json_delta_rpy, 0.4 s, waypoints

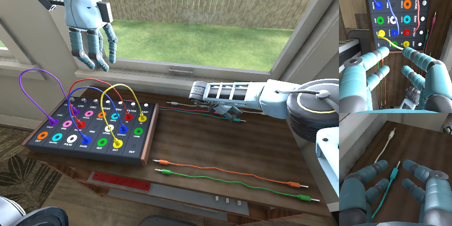R 593 -195 88, 29 -77 -56, -94 -35 0, 23, tips 19 -20 131, 19 20 131, -19 20 131, -19 -20 131. L 431 244 361, 0 8 -100, 100 1 0, 20, tips 19 18 131, 19 -18 131, -19 -19 131, -19 19 131. Base. Camera 132 15 536, 66 12 -75, 18 -98 0

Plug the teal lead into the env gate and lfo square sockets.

{"right": {"position": {"x": 4.2, "y": -9.7, "z": -10.8}, "rotation": {"roll": -3.4, "pitch": -1.5, "yaw": 0.0}, "grip": 0.20, "thumb": {"thumb_x": 0.0, "thumb_y": 0.1, "thumb_z": 0.0}, "index": {"index_x": 0.0, "index_y": 0.1, "index_z": -0.1}, "middle": {"middle_x": 0.0, "middle_y": 0.1, "middle_z": -0.1}, "ring": {"ring_x": 0.0, "ring_y": -0.5, "ring_z": 0.0}}, "left": {"position": {"x": -0.3, "y": 0.1, "z": 0.1}, "rotation": {"roll": 0.0, "pitch": 0.0, "yaw": 0.1}, "thumb": {"thumb_x": 0.0, "thumb_y": 0.1, "thumb_z": 0.0}, "index": {"index_x": 0.0, "index_y": 0.8, "index_z": -0.1}, "middle": {"middle_x": 0.0, "middle_y": 0.7, "middle_z": -0.5}, "ring": {"ring_x": 0.0, "ring_y": -0.6, "ring_z": 0.4}}}
